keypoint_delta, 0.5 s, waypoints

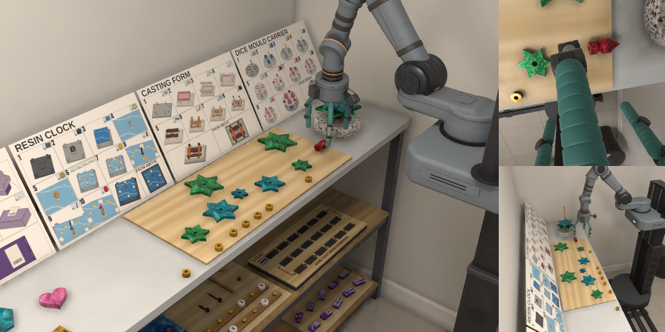R 251 963 1781, 0 100 9, 6 -9 99, 119. Base. Camera 1075, 0 52 85, 100 -1 0

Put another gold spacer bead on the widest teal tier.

R434516379484489480516513478 B500500500
